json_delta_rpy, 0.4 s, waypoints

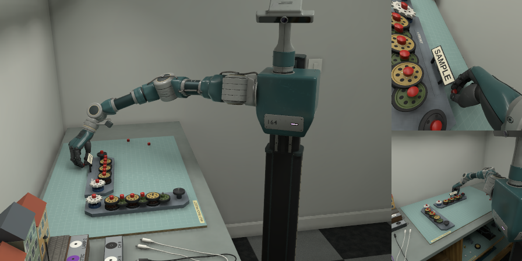R 169 -796 24, 0 0 -100, 94 -33 0, 7, tips 15 35 125, 24 57 126, 6 57 126, -10 41 64, -21 39 58. Base. Camera 1489 213 702, -89 -34 -32, -35 94 -1

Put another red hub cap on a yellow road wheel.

{"arm": {"position": {"x": 0.2, "y": 0.4, "z": 9.0}, "grip": 0.00, "thumb": {"thumb_x": 0.1, "thumb_y": 5.6, "thumb_z": -1.4}, "index": {"index_x": -0.1, "index_y": -1.8, "index_z": -0.7}, "middle": {"middle_x": -0.1, "middle_y": -2.5, "middle_z": -0.8}, "ring": {"ring_x": 0.0, "ring_y": 0.0, "ring_z": -2.3}, "little": {"little_x": 0.2, "little_y": 0.0, "little_z": -1.1}}}
